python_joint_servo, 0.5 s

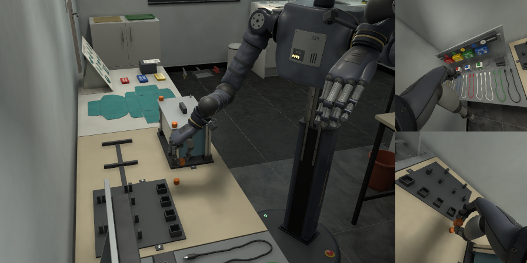R joints 19 17 -28 99 -7 -86 54, 553 -201 934, 0 0 -100, 89 -46 0, 15, tips 15 30 124, 23 61 126, 7 60 125, -10 42 56, -22 42 51. L joints 99 58 -72 92 75 -84 33, 599 331 1324, 0 0 -100, -100 0 0, 96, tips 15 12 123, 21 -106 124, 4 -106 125, -13 -107 122, -28 -104 102. Torso joints 850. Base. Camera 1279 595 1638, -63 -62 -48, -70 71 1
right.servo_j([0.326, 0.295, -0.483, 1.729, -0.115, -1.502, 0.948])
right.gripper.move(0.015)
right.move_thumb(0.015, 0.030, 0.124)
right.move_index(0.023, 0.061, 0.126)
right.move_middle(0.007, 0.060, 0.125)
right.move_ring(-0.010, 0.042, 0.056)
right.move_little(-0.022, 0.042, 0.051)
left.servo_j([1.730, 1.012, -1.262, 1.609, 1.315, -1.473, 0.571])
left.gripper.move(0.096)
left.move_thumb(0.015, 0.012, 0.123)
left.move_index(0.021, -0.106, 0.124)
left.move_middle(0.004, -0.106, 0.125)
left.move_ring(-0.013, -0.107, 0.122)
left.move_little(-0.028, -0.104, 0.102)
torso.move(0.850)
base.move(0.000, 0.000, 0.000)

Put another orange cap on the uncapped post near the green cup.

right.servo_j([0.204, 0.519, -0.301, 2.133, 0.149, -1.648, 0.766])
right.gripper.move(0.000)
right.move_thumb(0.017, 0.044, 0.120)
right.move_index(0.023, 0.053, 0.123)
right.move_middle(0.006, 0.055, 0.123)
right.move_little(-0.021, 0.041, 0.051)
left.servo_j([1.730, 1.012, -1.262, 1.610, 1.315, -1.473, 0.572])
